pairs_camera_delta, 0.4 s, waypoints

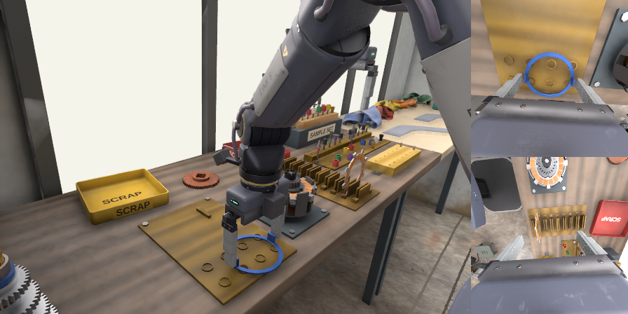R 248 -136 718, -4 93 37, -69 -29 66, 110. L 35 157 548, -4 93 36, 72 -23 65, 110. Base. Camera 377, 4 -93 -37

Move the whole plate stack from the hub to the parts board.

R: position x=-12 y=+20 z=-2 grip=-22 | L: position x=+2 y=-20 z=-7 rotation rx=+0.0 ry=+0.6 rz=+0.5 | base forward=+0 left=+0 turn_left=+0.0
